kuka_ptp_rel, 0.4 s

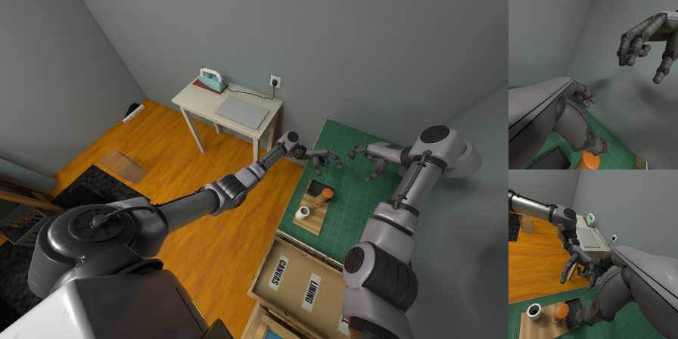R joints 66 -15 45 29 -94 -45, 666 -3 470, -15 6 -99, 38 93 0, 77, tips 15 1 124, 25 92 125, 5 93 125, -11 40 66, -27 38 60. L joints 39 3 53 77 -63 -14, 667 61 347, -12 -91 -40, -96 20 -18, 72, tips 15 -3 125, 24 -90 125, 5 -90 125, -11 -40 66, -27 -38 60. Torso joints 695. Base. Camera 204 46 989, 32 34 -88, 72 -69 0

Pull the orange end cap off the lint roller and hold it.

R: PTP_REL {A1 -0.38, A2 0.03, A3 -0.46, A4 -0.09, A5 0.69, A6 -0.48}
R: GRIP(76.6)
L: PTP_REL {A1 0.45, A2 0.04, A3 -1.89, A4 0.74, A5 0.29, A6 -1.59}
L: GRIP(71.7)
SET_torso({t1 -36.9})
